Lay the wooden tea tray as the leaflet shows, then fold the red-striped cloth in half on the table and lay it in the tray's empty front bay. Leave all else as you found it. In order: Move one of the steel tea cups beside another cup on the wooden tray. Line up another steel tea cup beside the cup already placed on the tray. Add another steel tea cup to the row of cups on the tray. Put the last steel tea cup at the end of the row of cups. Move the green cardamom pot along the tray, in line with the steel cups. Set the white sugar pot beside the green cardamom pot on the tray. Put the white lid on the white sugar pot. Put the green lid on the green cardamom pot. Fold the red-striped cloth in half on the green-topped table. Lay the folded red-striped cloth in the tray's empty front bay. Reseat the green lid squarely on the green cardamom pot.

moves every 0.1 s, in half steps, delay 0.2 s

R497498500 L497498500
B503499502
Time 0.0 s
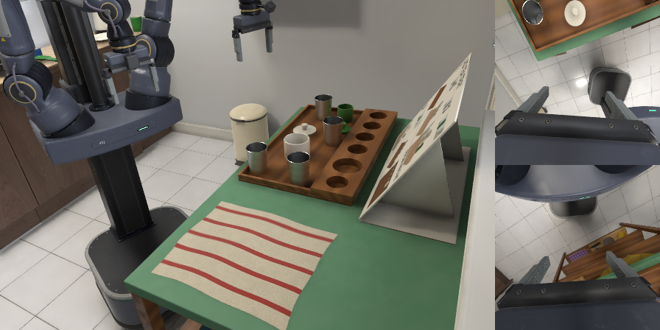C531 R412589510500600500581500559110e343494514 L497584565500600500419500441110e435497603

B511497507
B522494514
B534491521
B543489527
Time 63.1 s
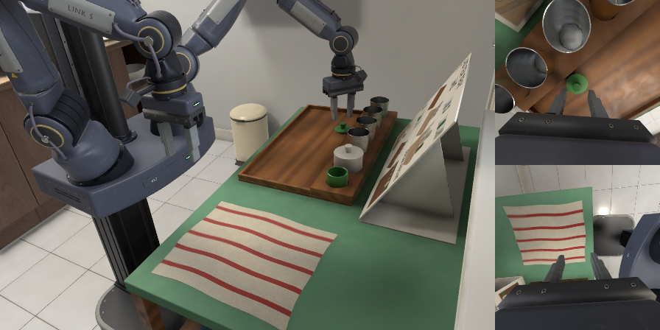C531 R458589416499600500414500550049e388496423 L560627525500600500403500474040e503523554

L502532495
L502534495
L500526500
L498512501
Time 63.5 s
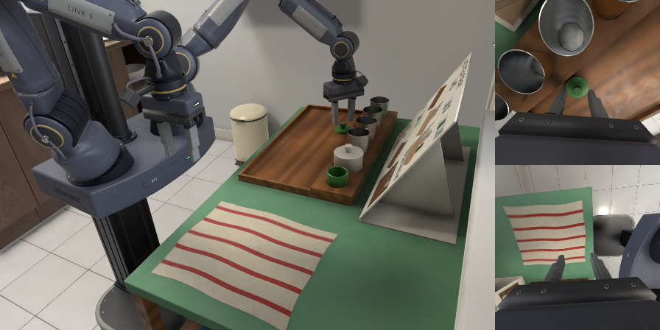C531 R458589416499600500414500550049e388496423 L561633524500600500404500473040e506525553

hold
hold
L497498499500502500460
hold
L498498501500500500500
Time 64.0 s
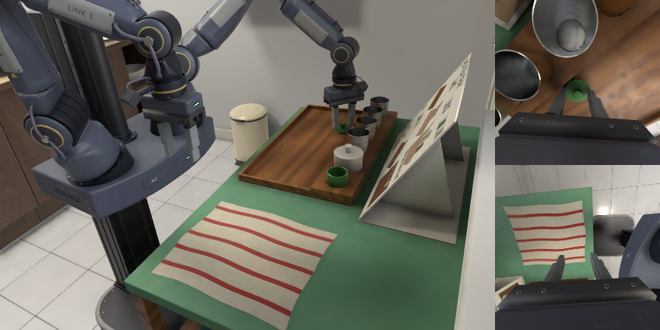C531 R458589416499600500414500550049e388496423 L561635524500600501404500473040e507526553

hold
hold
hold
L497494499
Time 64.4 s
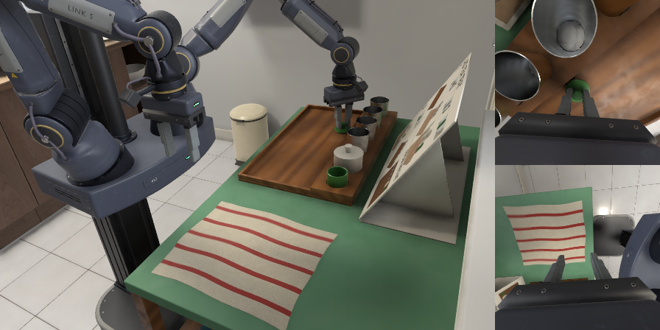C531 R458589416499600500414500550049e388496423 L561635524500600501403500474018e507526553

L497472499
L497448499
L495434493500502500500
L493432481500504500500
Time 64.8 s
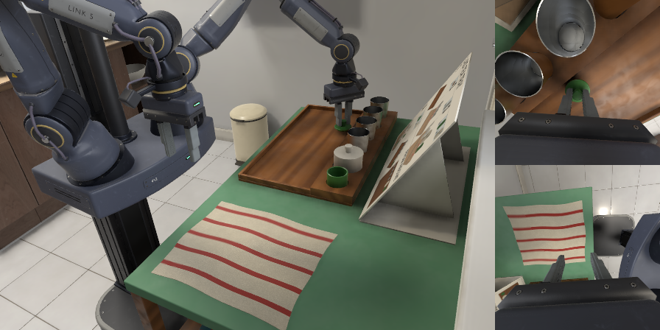C531 R458589416499600500414500550049e388496423 L561629524500600501403500474018e504523553

L489432457500510500500
L481440432500514500500
L476454417500518500500
L473464410500520500500
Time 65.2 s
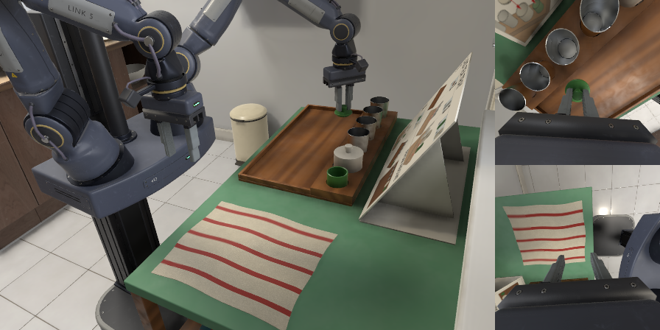C531 R458589416499600500414500550049e388496423 L558614513500600500402500482018e500518550

L474472405500522500500
L472478402500524500500
L472484400500524500500e517512460
L471488398500522500500
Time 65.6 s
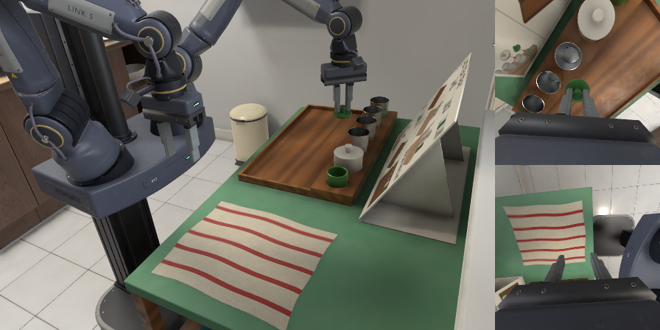C531 R458589416499600500414500550049e388496423 L553609495500600501400500497018e501517542

L473492397498522501500
L472494402500522500500
L472500402500524500500
L472504400500524500500
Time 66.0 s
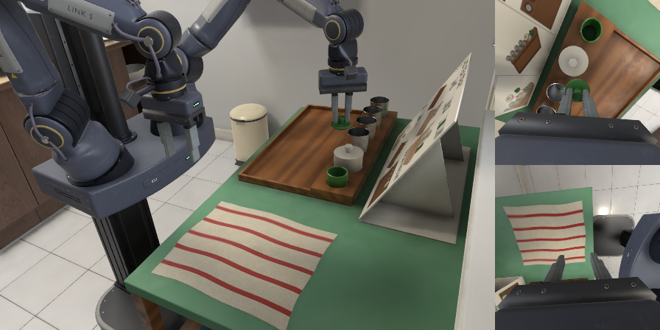C531 R458589416499600500414500550049e388496423 L547607470500600501401500516018e504520531

L473510403500522500500
L476514413499520498500
L482516440497514499500
L488516466498508501500
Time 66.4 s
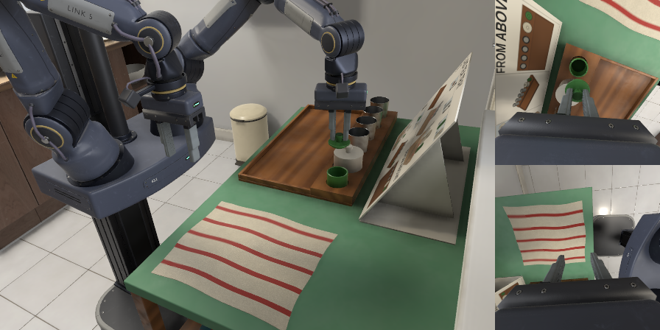C531 R458589415499600500414500550049e388496423 L542610452500600501405500530018e507526517

L495510487
hold
hold
hold
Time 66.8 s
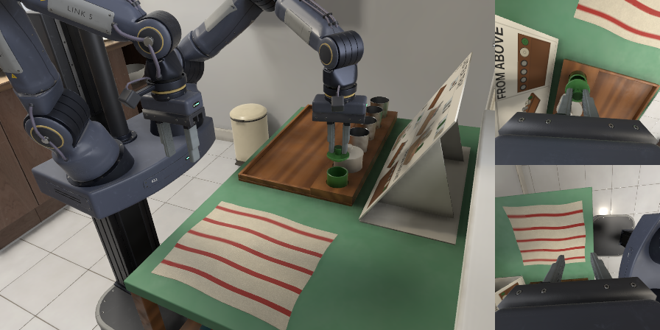C531 R457589416499600500414500550049e387496423 L541612447500600500406500534018e508528513

hold
hold
hold
L499498503
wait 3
L499514503
L497530503
L497536503
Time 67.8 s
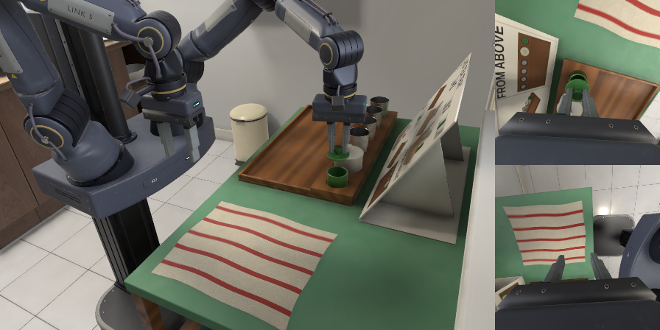C531 R457589416499600500414500550049e387496423 L541612447500600500406500534018e508528514

L497532503499500498500
L499526503
L498522501
L498518501
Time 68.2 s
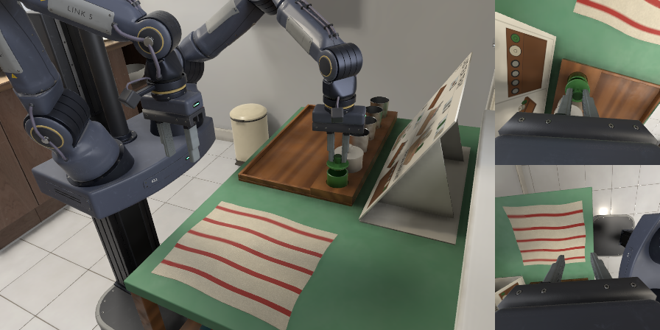C531 R458589416499600500414500550049e387496423 L541620448500600500406500534018e510530513

L499516503
L499510503
hold
hold
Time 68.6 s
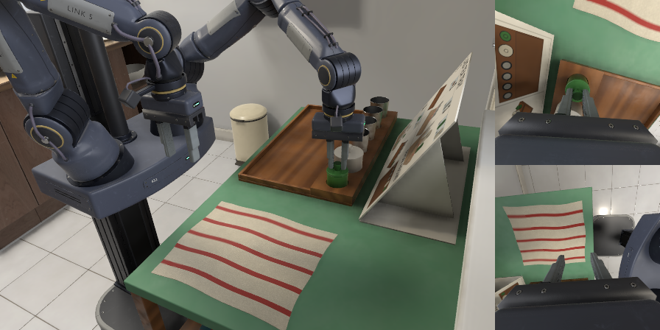C531 R457589416499600500414500550049e387496423 L541624448500600500406500534018e510532512

R513514483 L498500501500500500514
R527528462 L498498501500500500531
R541542444 L500480500
R548550433499502498500 L498462494e498492505
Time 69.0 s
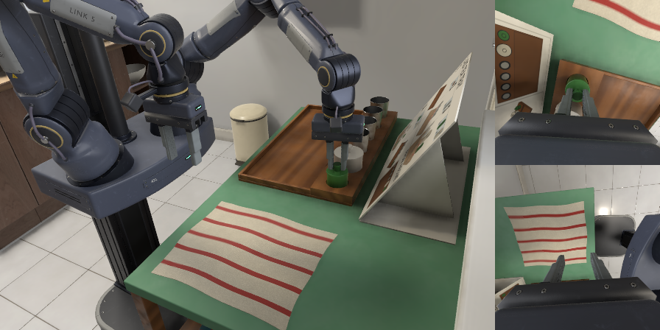C531 R460592412499600500414499550049e392497422 L540624448500600500406500534018e510532512

R552554428 L488462474500504500500
R552554428 L478480451500508500500
R551556426 L467498423500512500500
R553556425499502498500e575550466 L462510403500516500500
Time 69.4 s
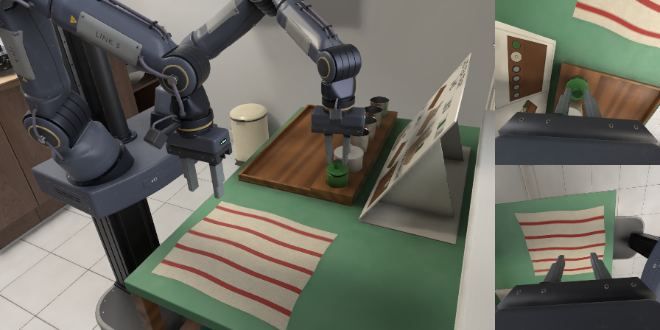C531 R472604397500600500414499551049e408503415 L538618442500600500407500536039e509531510

R552554427e571554467 L459520400500516500500
R553554429 L460528402498514501500
R551554430 L462536409498514501500
R551552430499502498500 L465542417500514500500
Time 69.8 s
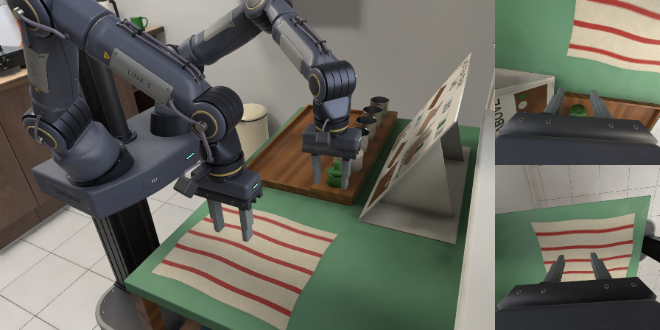C531 R483616380500600500414500552049e423515408 L530622421500600500412500547049e506540492

R552552432 L476538441500510500500
R547546438 L487530471
R537534455 L495516491
R521518475
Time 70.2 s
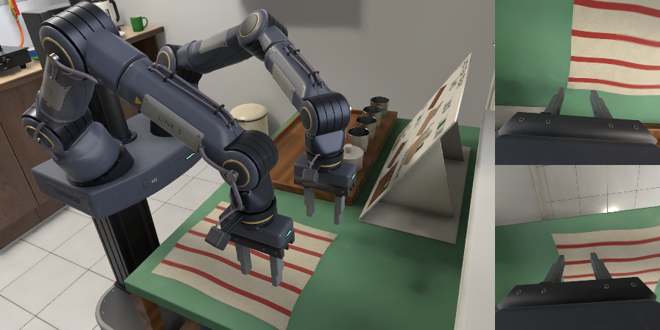C531 R494628365500600501415500552049e435531399 L525631407499600501415499553049e502551479

R509506490
L499498503
hold
hold
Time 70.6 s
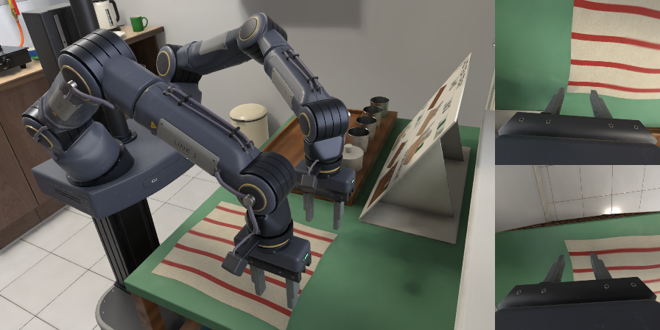C531 R497631361500600500415500553049e437536398 L525631407500600500415500553049e502551479

hold
hold
hold
R500496504
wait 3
R500514500501502502500 L499514498
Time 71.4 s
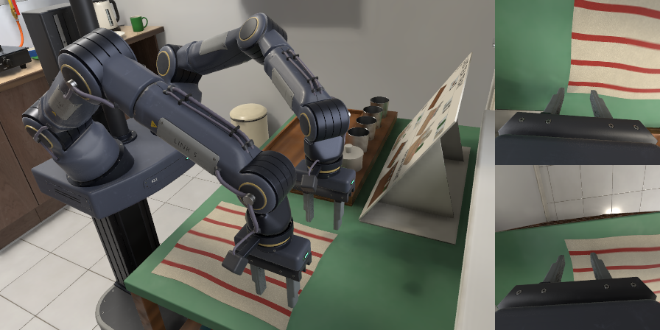C531 R497631362501600500415500553049e437536398 L525631407500600500415500553049e502551479

R501530497 L498528494
R501538497501500502500 L498536494
R501536497 L499532496501500502500
R500528500 L498526501
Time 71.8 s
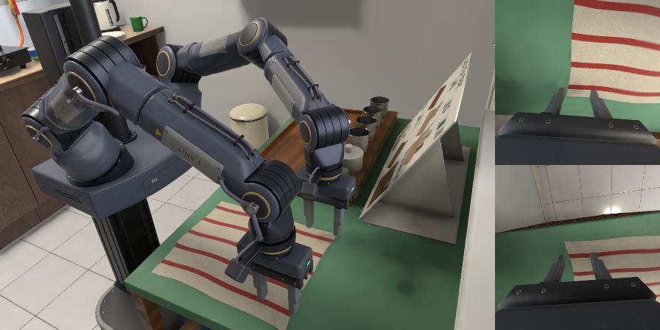C531 R498637361499600501415499553049e439540397 L525637405499600500415499553049e501555477

R501520502500500500490 L499520503500500500490
R501508502
R501502502500500500480 L501502502499500498480
R503502501 L502502499
